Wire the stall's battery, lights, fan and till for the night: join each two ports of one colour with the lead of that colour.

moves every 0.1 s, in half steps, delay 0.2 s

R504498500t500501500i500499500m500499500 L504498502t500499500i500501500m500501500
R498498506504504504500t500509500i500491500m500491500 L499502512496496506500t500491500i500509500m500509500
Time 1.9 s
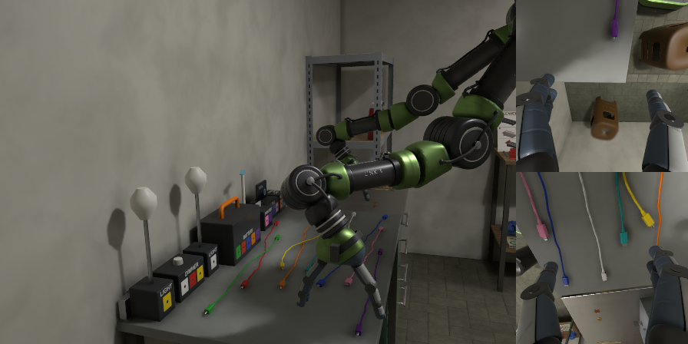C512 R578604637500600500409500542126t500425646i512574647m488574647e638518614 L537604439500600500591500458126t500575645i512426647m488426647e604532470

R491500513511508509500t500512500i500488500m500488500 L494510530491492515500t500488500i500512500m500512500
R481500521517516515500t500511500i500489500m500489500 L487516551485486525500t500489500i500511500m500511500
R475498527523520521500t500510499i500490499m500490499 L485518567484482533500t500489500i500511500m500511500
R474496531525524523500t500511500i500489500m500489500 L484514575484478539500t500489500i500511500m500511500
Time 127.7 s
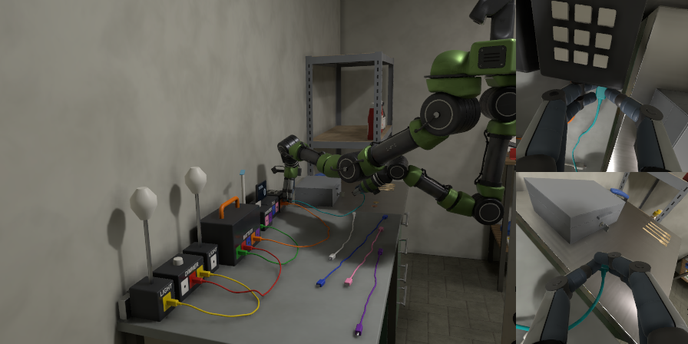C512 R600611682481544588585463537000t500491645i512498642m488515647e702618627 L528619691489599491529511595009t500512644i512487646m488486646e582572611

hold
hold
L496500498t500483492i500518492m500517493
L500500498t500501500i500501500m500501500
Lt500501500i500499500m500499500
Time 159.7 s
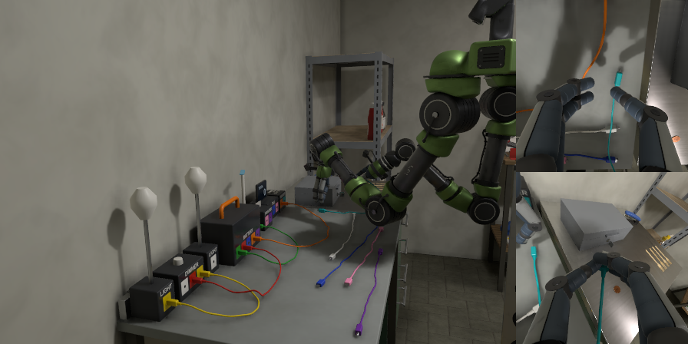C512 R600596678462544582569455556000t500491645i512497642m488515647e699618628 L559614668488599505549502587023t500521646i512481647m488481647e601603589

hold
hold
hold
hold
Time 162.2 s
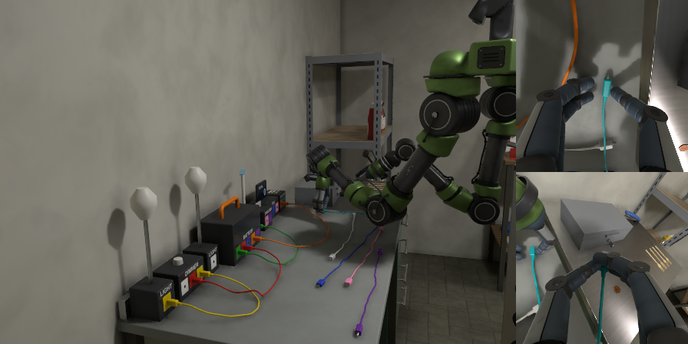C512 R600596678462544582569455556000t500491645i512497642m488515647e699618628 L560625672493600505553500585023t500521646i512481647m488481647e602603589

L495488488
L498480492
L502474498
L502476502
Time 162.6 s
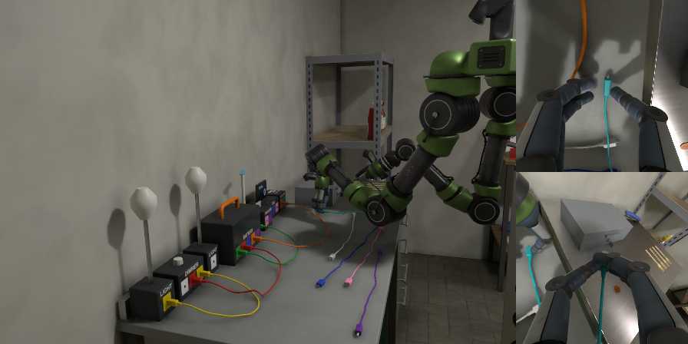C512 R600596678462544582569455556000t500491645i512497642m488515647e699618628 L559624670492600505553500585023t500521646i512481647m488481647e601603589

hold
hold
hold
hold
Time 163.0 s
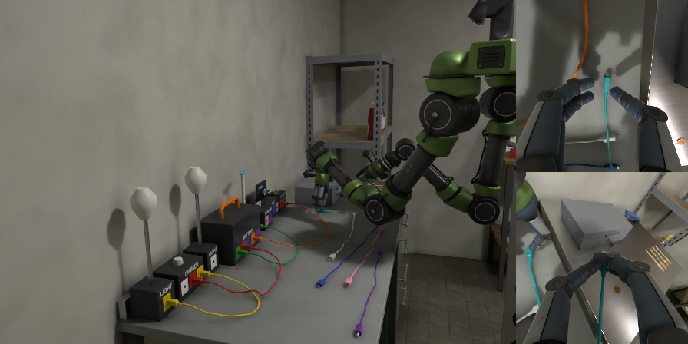C512 R600596678462544582569455556000t500491645i512497642m488515647e699618628 L559621670492600505553500585023t500521646i512481647m488481647e601602590

R503518512500498500500
R501538528500494500500
R504558540500492500500
R504564544500492502500
R504566546500492502500
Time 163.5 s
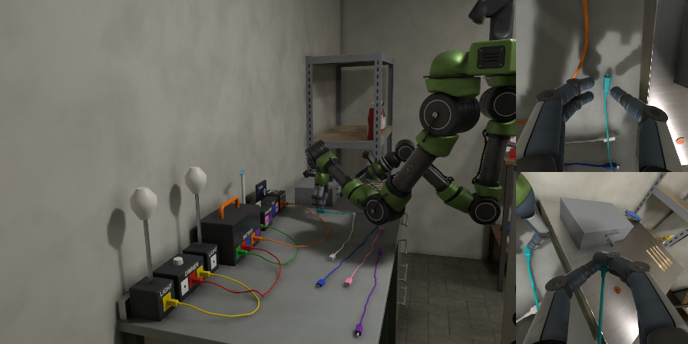C512 R600598680462544581569455557000t500491645i512497642m488515647e700618628 L559621670493600505553500585023t500521646i512481647m488481647e600602590

R504566546500492502500
R504566546500492500500
R504564544500492500500
R504546532
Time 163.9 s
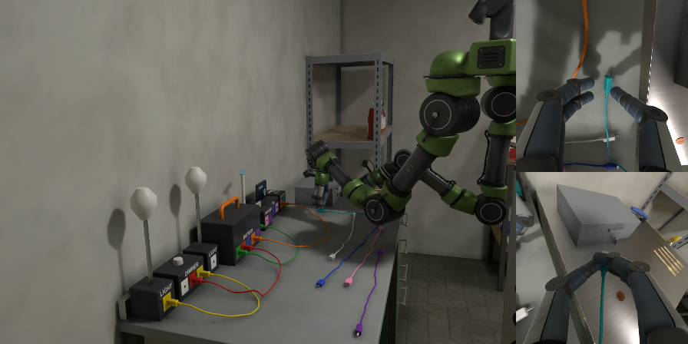C512 R600608687458543580566455560000t500491645i512497642m488515647e706618627 L559621670492600505553500585023t500521646i512481647m488481647e600602590

R503526518
R502510506
hold
hold
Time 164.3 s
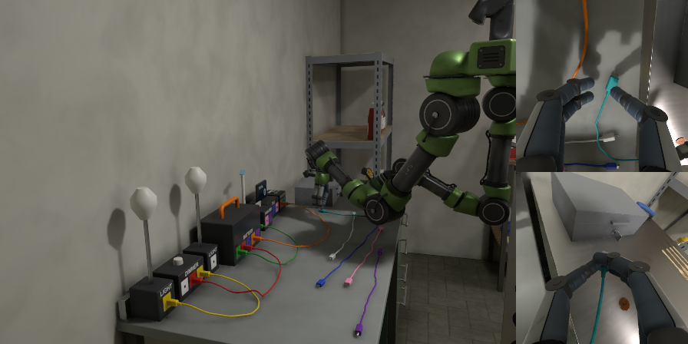C512 R600616693455544578564455562000t500491645i512497642m488515647e708618626 L559621670492600505553500585023t500521646i512481647m488481647e600602590

hold
hold
hold
R500498498
R498498496 L502498498
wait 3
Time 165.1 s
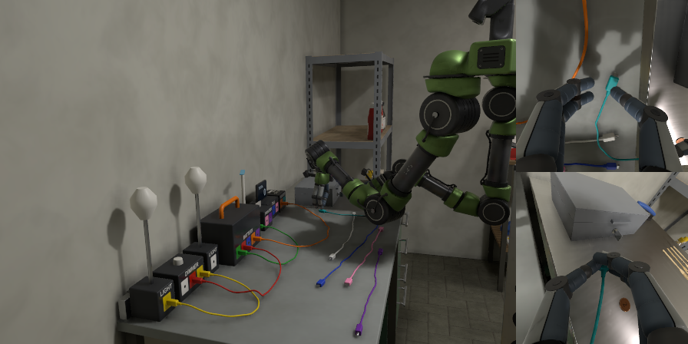C512 R600617693455543578564455562000t500491645i512497642m488515647e709618626 L559621670492600505553500585023t500521646i512481647m488481647e600602590

hold
L506498506500512500500
L511498511500526502500
L515498517500538502500
L515500517500540502500
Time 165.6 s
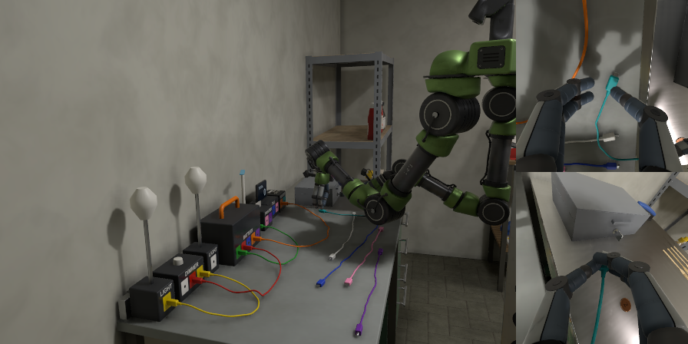C512 R600617693455543578564455562000t500491645i512497642m488515647e708618626 L559621670493600505554500584023t500521646i512481647m488481647e600602590

L511500511500530500500
hold
L504498502
hold
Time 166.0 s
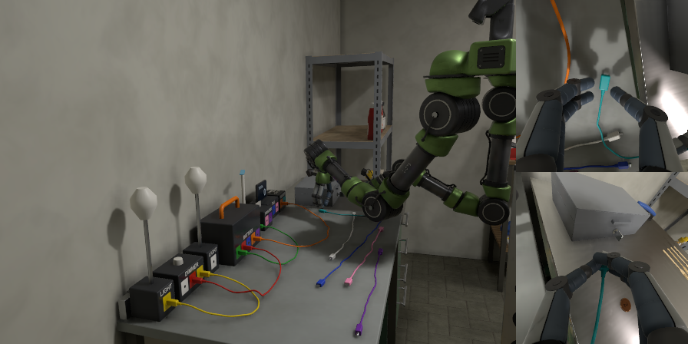C512 R600617693455543578564455562000t500491645i512497642m488515647e708618626 L561621673493600506569500572023t500521646i512481647m488481647e599600593

hold
hold
L502506498500502500500
L502514498
L502524498
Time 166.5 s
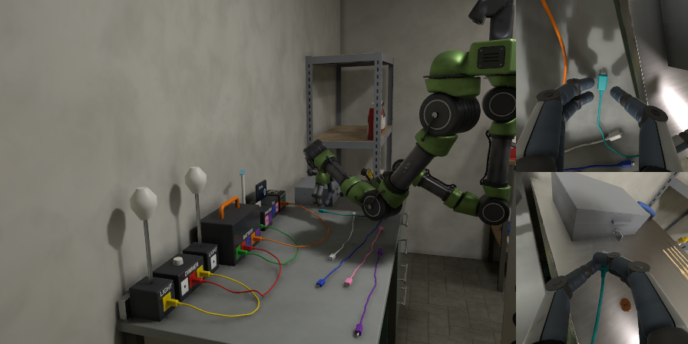C512 R600617693455543578564455562000t500491645i512497642m488515647e708618626 L562621674493600507571500570023t500521646i512481647m488481647e599600593

L502530498
L502528498
L500522500t500495500i500504500m500505500
L500514500t500494500i500505500
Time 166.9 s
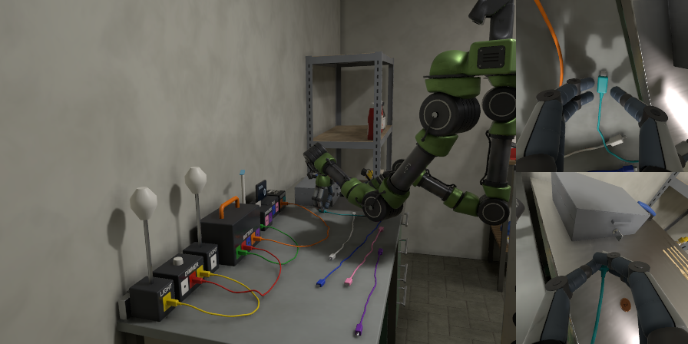C512 R600617693455543578564455562000t500491645i512497642m488515647e708618626 L562625673493600507572500569023t500521646i512481647m488481647e600600592

L500510498i500505500m500506500
L502508498t500494500i500505500m500506500
Lt500499500i500506500m500502500
Lt500491497i500506498m500506498
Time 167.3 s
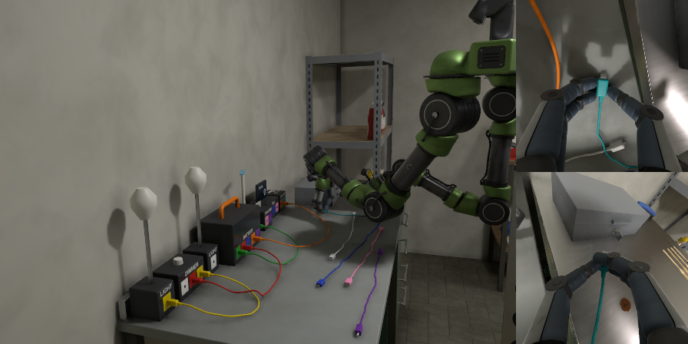C512 R600617693455543578564455562000t500491645i512497642m488515647e708618626 L561627673493600507572500569014t500516646i512485647m488485647e600601592

L502506500t500477487i500517491m500518492
L502504500t500465476i500527484m500528485
L502500498t500463474i500530483m500530484
L506492496502496500500t500466476
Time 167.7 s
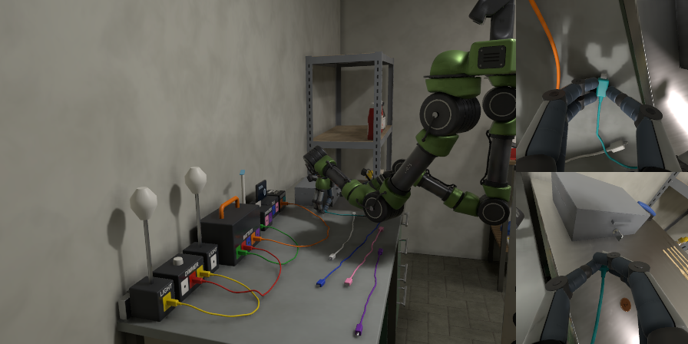C512 R600617693455543578564455562000t500491645i512497642m488515647e708618626 L561627673493600507572500569010t500513645i512487646m488486646e600601592

L510482491502492500500t500467478i500531483m500531483
L513466487502484500500
L515450483500476500500t500472483i500527485m500528485
L519438479500470500500t500477488i500523489m500524489
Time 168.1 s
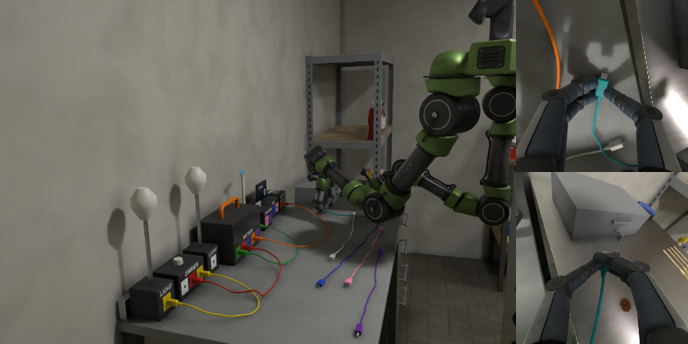C512 R600617693455544578564455562000t500491645i512497642m488515647e708618626 L562626673493600507570500571008t500511643i512486646m488486646e600601591

L521434479500468500500
L517450483500474500500
hold
L506486496
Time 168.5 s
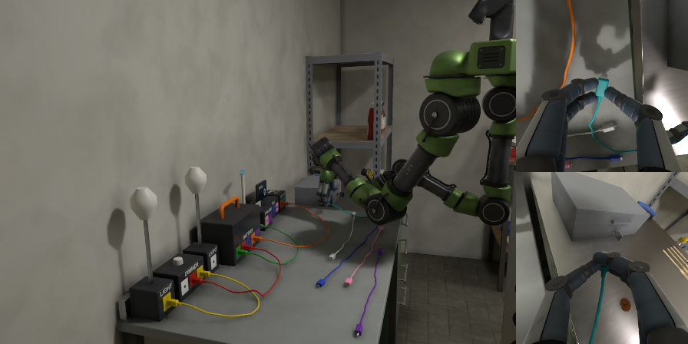C512 R600617693455543578564455562000t500491645i512497642m488515647e708618626 L565617670492600506559500581009t500512644i512486646m488486646e602602590

L502494498
hold
hold
R498496498502504500500 L494490504505494510500
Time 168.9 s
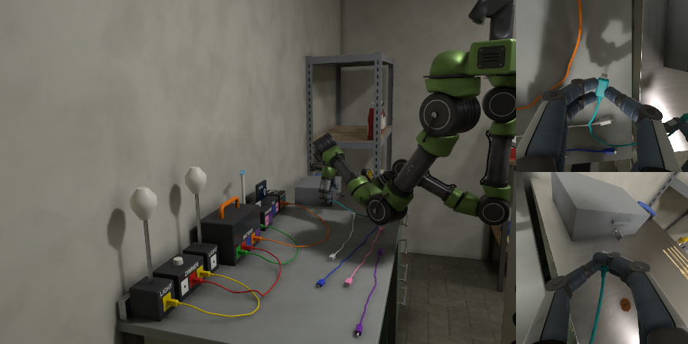C512 R600617693455543578564455562000t500491645i512497642m488515647e708618626 L566614670492600505555500584009t500512644i512486646m488486646e602603590

R494494500502508500500 L485482511507490522500
R488490501500512500500 L473480519512484531500
R484488503500516500500 L463482528514480539500
R478486505500518500500 L456488534516478541500
R476486505500520500500 L448494541516476545500
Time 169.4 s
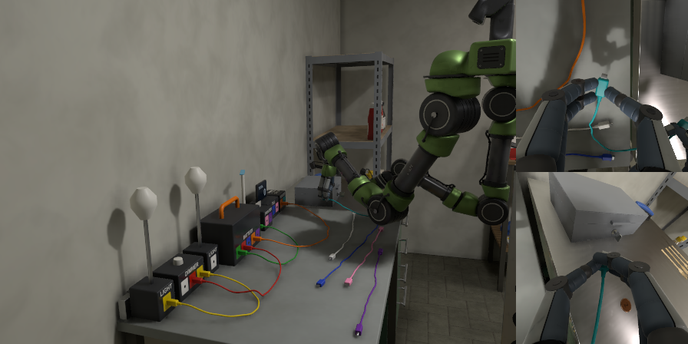C512 R599616693458543580566455560000t500491645i512497642m488515647e707618627 L563613671484598508551502586009t500512644i512486646m488486646e604603590

R474482505500520500500 L442502543516476545500t500475487i500524487m500526487
R476484503500518500500 L438508545516476545500t500472484i500527485m500529485
R478484503500518500500 L434516545516476545500t500469481i500530483m500531483
R480486501500516502500 L434520545516478543500t500467479i500531482m500532481
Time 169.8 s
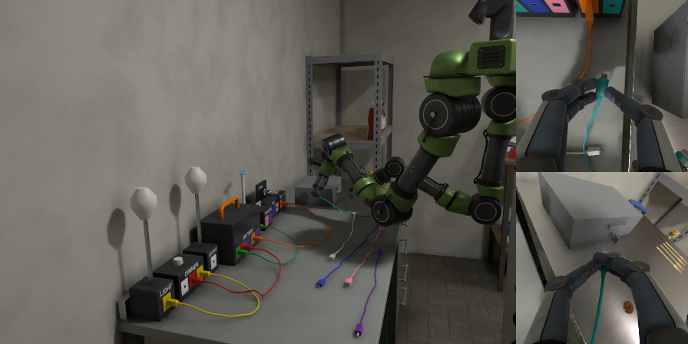C512 R595614694466543583572455553000t500491645i512497642m488515647e701618629 L555611677461591512539505592009t500512644i512487646m488486646e607604590

R484488501500514502500 L438524539514480539500
R488490501500512500500 L448524533512484533500t500468480
R494494500500508500500 L465516520509488524500
L481508511
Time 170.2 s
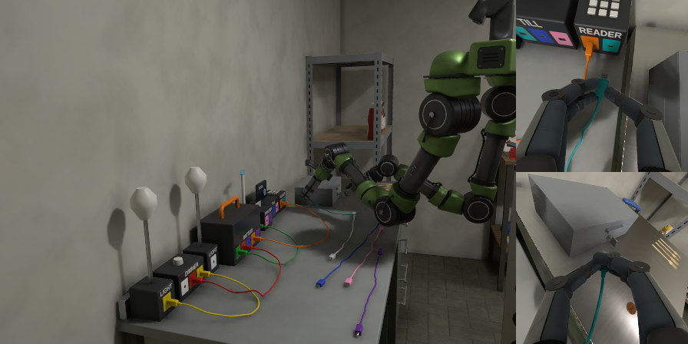C512 R592612695473543586577455546000t500491645i512497642m488515647e695617631 L544614684440579512526505596008t500512644i512487646m488486646e609605591

Lt500470482i500529483m500530483
L500500500t500475486i500525486m500526486
L502500498500500502500t500478489i500523488m500524488
L502500498
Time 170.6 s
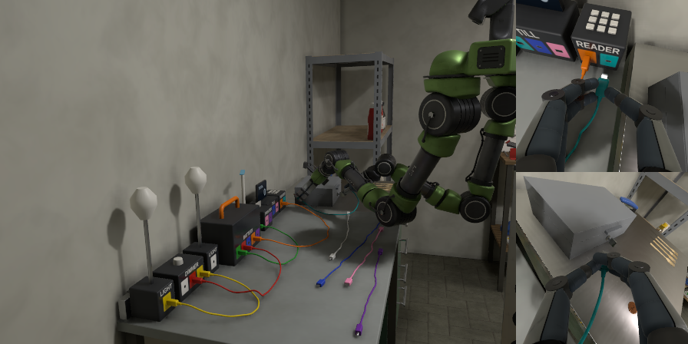C512 R591612695476543587578455544000t500491645i512497642m488515647e693617631 L539616687432572511521504598008t500512644i512487646m488486646e610605591

hold
L500498500500500498500
L494500500495500486500
L488502503491500472500
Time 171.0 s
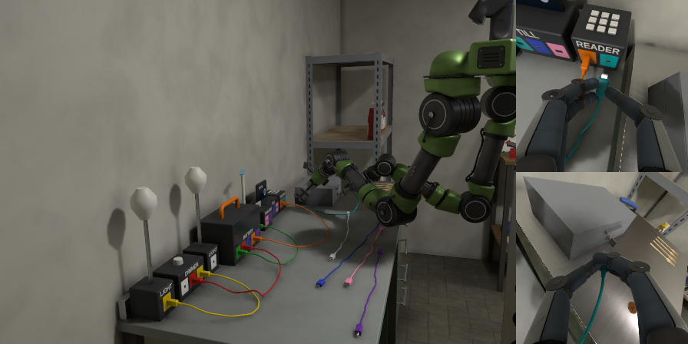C512 R591612695476543587578455544000t500491645i512497642m488515647e693617631 L539616687431572511521504598009t500513644i512487646m488486646e610605591

L482502505486500461500
L480502507484500455500
L480502507484500453500
L480500505483500451500
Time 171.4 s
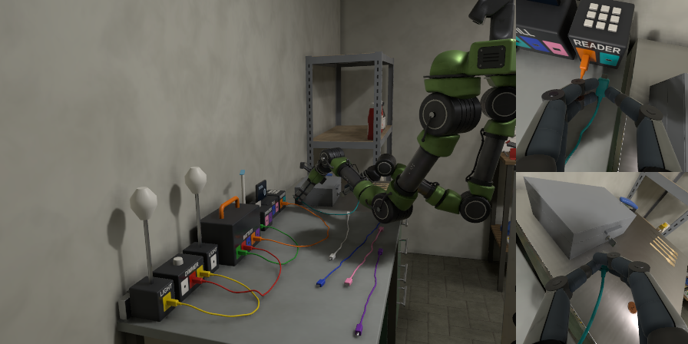C512 R591612695476543587578455544000t500491645i512497642m488515647e693617631 L538617687440579509521506598009t500513644i512487646m488486646e607602594

L480500505483500451500
L480500505483500451500t500475488i500524488m500526487
L478502505484500453500t500477489i500523489m500524488
L478502507486500455500
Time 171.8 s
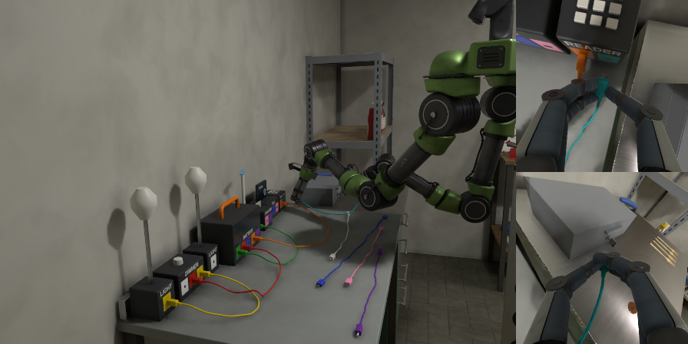C512 R591612695476543587578455544000t500491645i512497642m488515647e693617631 L535618689462592501523509597009t500513644i512487646m488486646e597593602

L478502505488500467500t500475487i500524488m500525487
L480502505
L484502505t500477489i500522489m500524488
L486500505
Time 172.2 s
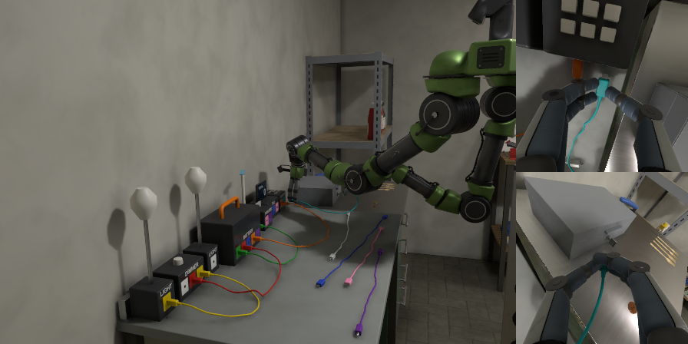C512 R591612695476543587578455544000t500491645i512497642m488515647e693617631 L532619690485599493525511596009t500513644i512487646m488486646e587580608

L488498505
L490498503502500500500
L492498502
L492498500t500475487i500524488m500525487
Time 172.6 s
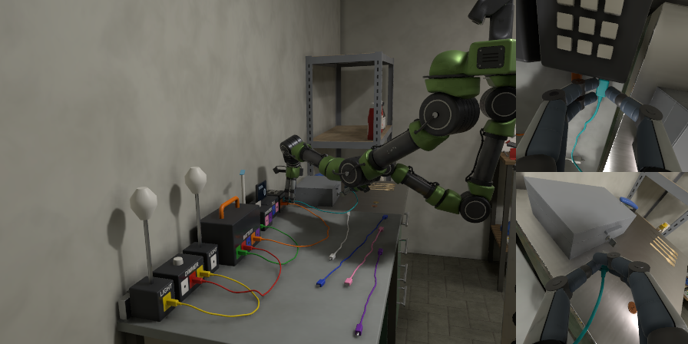C512 R591612695476543587578455544000t500491645i512497642m488515647e693617631 L529619690489599491526511596009t500513644i512487646m488487646e584575610

L492498500t500471484i500527486m500528485
Lt500468480i500529483m500531482
Lt500467479i500530482m500532481
hold
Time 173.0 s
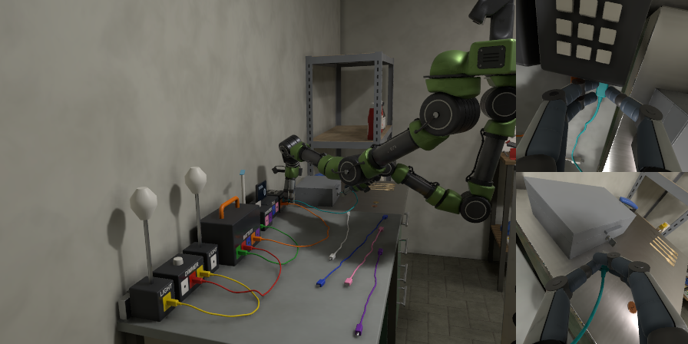C512 R591612695476543587578455544000t500491645i512497642m488515647e693617631 L529619691489599492526511596009t500513644i512487646m488487646e583574611

Lt500467480
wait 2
L492498500
hold
L488498503
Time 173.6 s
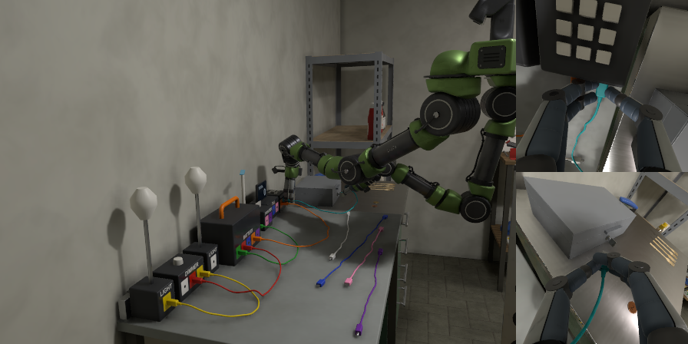C512 R591612695476543587578455544000t500491645i512497642m488515647e693617631 L529619691489599492526511596008t500512644i512487646m488487646e583574611

hold
L486498503
hold
hold
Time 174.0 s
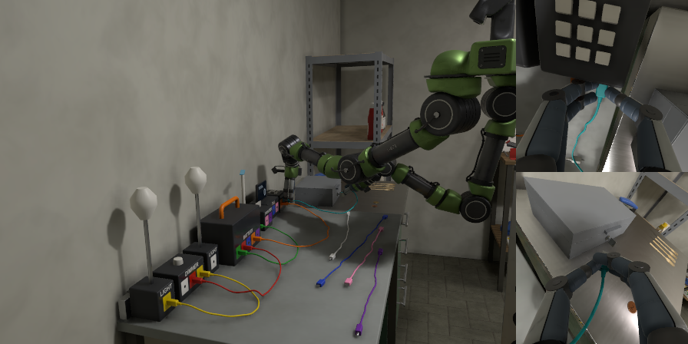C512 R592612695476543587578455544000t500491645i512497642m488515647e693617631 L529619691490599492526511596008t500512644i512487646m488486646e582573611

hold
L486500503t500465476i500529484m500530484
L482500503
L480500505
L478498505
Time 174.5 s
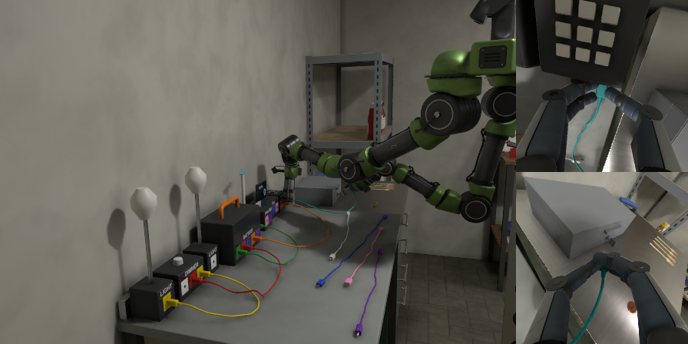C512 R592612695476543587578455544000t500491645i512497642m488515647e693617631 L528619691490599492526511596008t500512644i512487646m488486646e582572611

hold
hold
hold
hold
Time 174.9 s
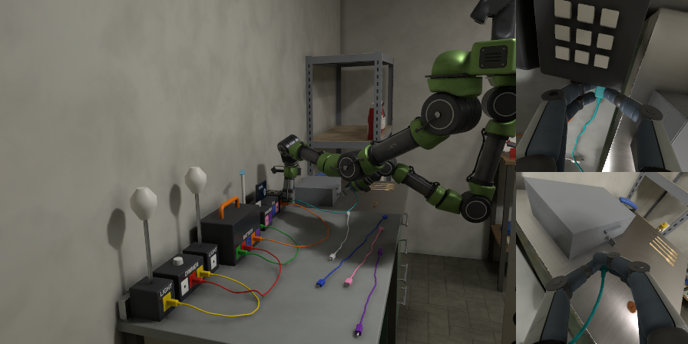C512 R592612695476543587578455543000t500491645i512497642m488515647e693617631 L528619691490599491526511596008t500511643i512486646m488485646e581571612

L478500505502498504500
L476500507502494504500
L474498507502492504500
L472498507502490504500
hold
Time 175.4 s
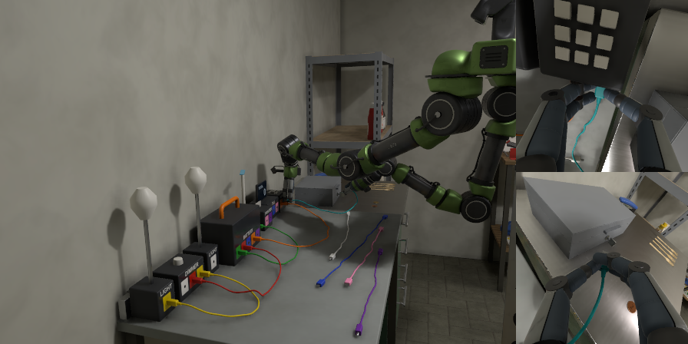C512 R592612695476543587578455543000t500491645i512497642m488515647e693617631 L528619691490599491525511596008t500511643i512486646m488484646e581570612

hold
L476498505
hold
hold
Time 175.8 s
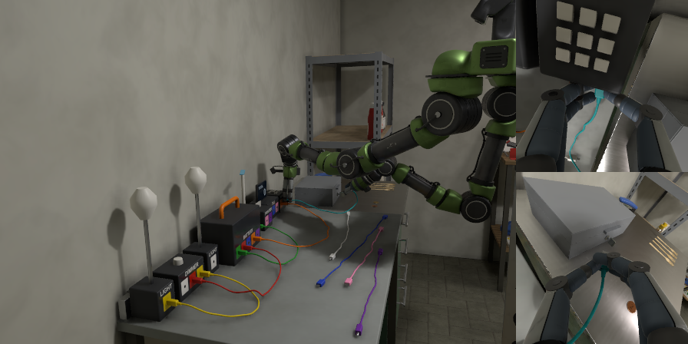C512 R592612695476543587578455543000t500491645i512497642m488515647e693617631 L527619692491599490521512597008t500511643i512486646m488484646e581569613

hold
L488498501t500482491i500517493m500517493
L498498498t500501500i500501500m500501500
L500498496t500501500i500499500m500499500
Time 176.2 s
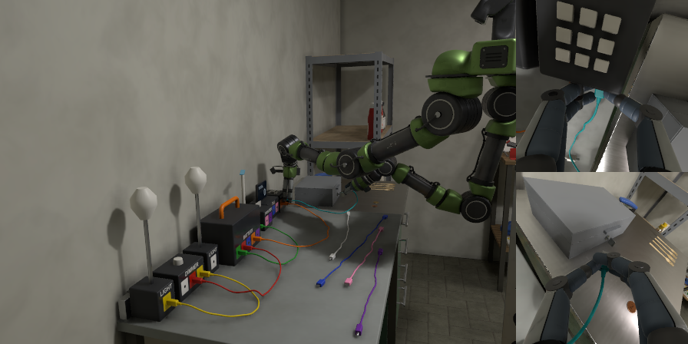C512 R592612695476543587578455543000t500491645i512497642m488515647e693617631 L527620692491599490521512597008t500511643i512486646m488484646e581569613

L500498494t500503500i500498500m500498500
hold
L504496492
L506492492
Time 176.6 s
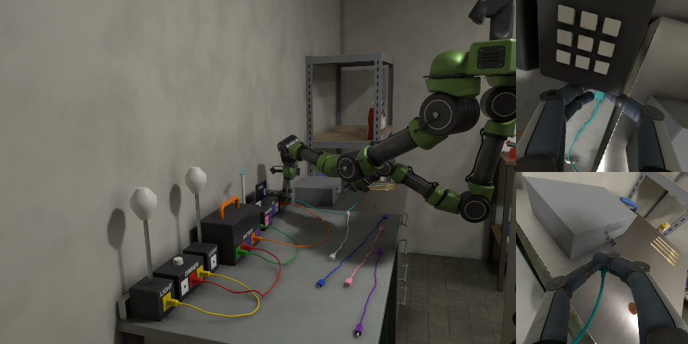C512 R591612695476543587578455544000t500491645i512497642m488515647e693617631 L527620692490599491520511597014t500513643i512484647m488481647e582572612

L508486494500500502500
L522474491505500510500t500499500i500499500
R500496494 L541462484507500520500
R492482470500488500500 L569450472509500528500t500501501i500498500
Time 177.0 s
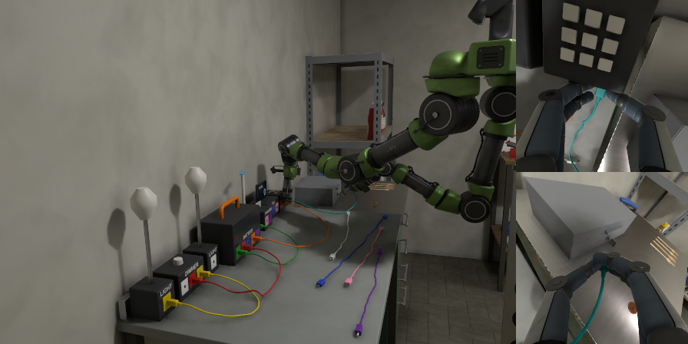C512 R591612695476543587578455544000t500491645i512497642m488515647e693617631 L527619691489599491520511597015t500515643i512483647m488481647e582573611

R481468443500478500500 L586440459512500529500t500504502
R461460414500466498500 L565442439509496524500t500505502i500499500
R443462397500462498500 L526448417507492516500
R424470390500460498500 L486456393505488510500
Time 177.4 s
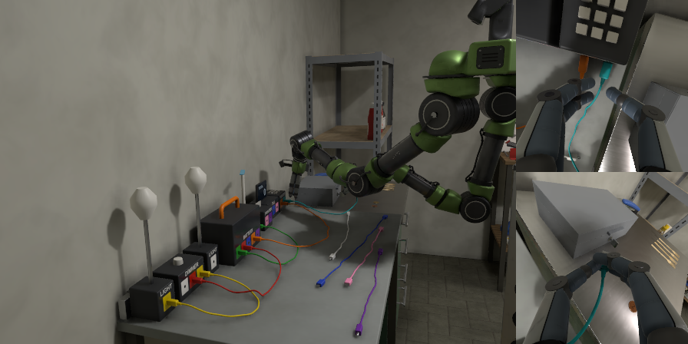C512 R590610692473543586576455547000t500491645i512497642m488515647e693617631 L535612688477597496519509598017t500515644i512482647m488481647e591585606

R412480388500462498500t500514493 L463464376504486506500
R402488393498464500500 L457468366504486504500t500501500
R396496397498466500500 L457470360502486504500
R393502403498466500500 L457470358502488504500
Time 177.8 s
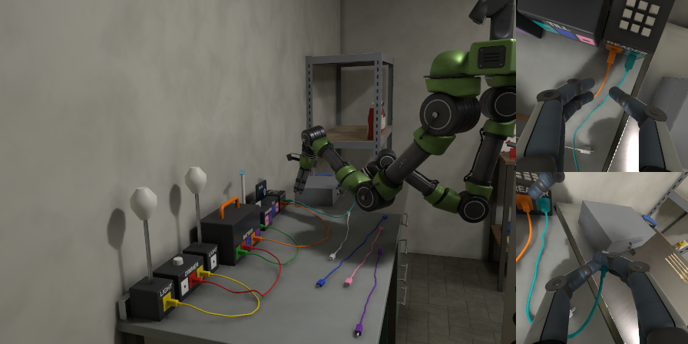C512 R580605675457544579565454561000t500491645i512497642m488515647e689616629 L537605674470595498514506599020t500519645i512481647m488481647e595595598

R389508408498466500500t500513494 L457472358502488502500
R385514416498466498500t500517491i500495497m500475488 L457476358502490502500
R382520422500466500500t500521488i500493495m500472486 L457478358502488502500
R378526430500466500500t500524485i500490493m500470484 L457480358502490504500
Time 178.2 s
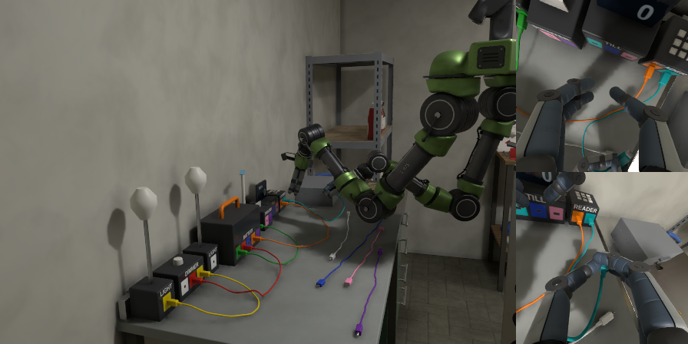C512 R563605660443545569552455572000t500491645i512497642m488516647e680613628 L530600653468595499507504600021t500520645i512481647m488481647e593600587

R377530440498466500500t500527483i500488492m500467482 L457482358502488504500
R375536452498466500500t500529481i500486491m500464479 L457484360502488504500
R376540464498466498500t500530480i500485490m500462478 L459486364502486504500
R389542480498468500500 L462488378502486504500
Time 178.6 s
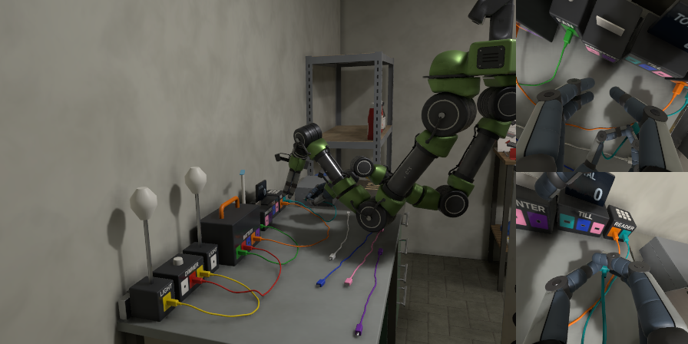C512 R543609648432545558539454580000t500492643i512495640m488516647e668609627 L522597631467594498502502600021t500520645i512481647m488481647e591604577

R407536493498472500500 L469492396502488504500
R440526501498480500500 L480494429502490502500
hold
R490504503 L499496484
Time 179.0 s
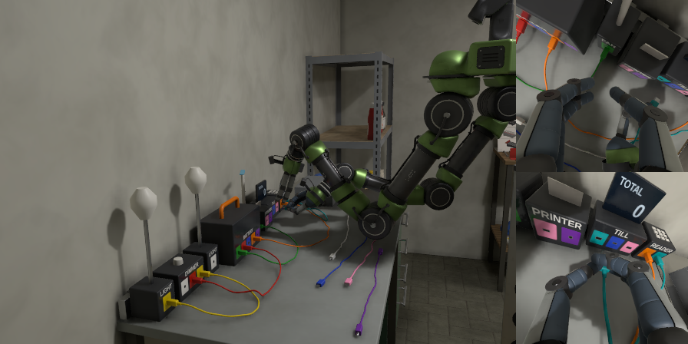C512 R525616643424546546524455586000t500493643i512494640m488516647e656602628 L516596611466594498495500600021t500520645i512481647m488481647e590606568

Rt500525485i500490494m500465481
Rt500520489i500494496m500469484
Rt500515493i500498499m500474487
Rt500511496i500501501m500477490
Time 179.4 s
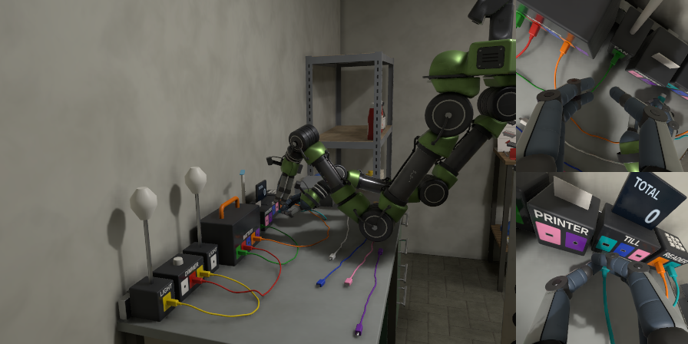C512 R521617643422546542520455587000t500493643i512494640m488516647e653600630 L515595606465594497492500600021t500520645i512481647m488481647e589606566

hold
L504498502
R504496502
hold
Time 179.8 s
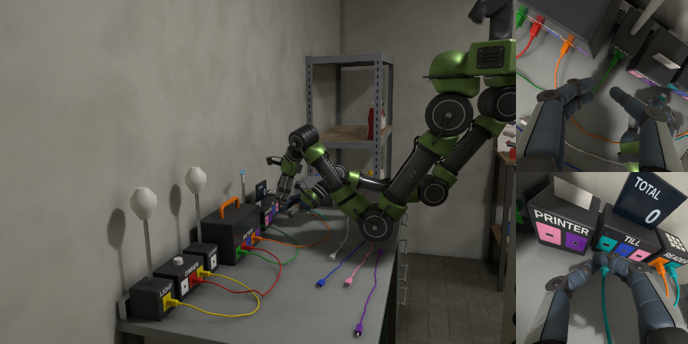C512 R520617643422546542520455587000t500491645i512496641m488516647e653599630 L515595606465594497492500600021t500520645i512481647m488481647e589606566

hold
R504498500 L504498500
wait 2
R492504506502502502500
R483510513502502504500
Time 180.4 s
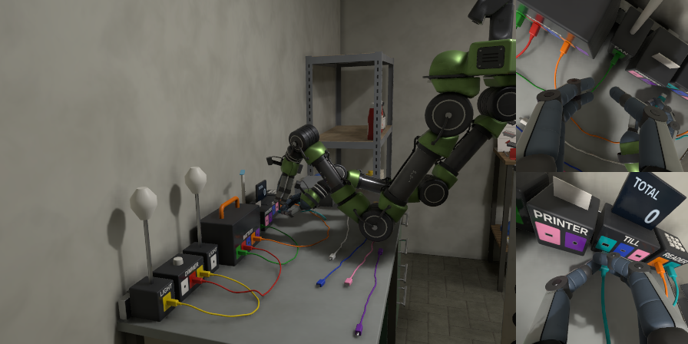C512 R521617643422546542520455587000t500491645i512496642m488515647e653600630 L515595606465594497492500600021t500520645i512481647m488481647e589606566

R477512515
R479508515
R485504511
R490502507
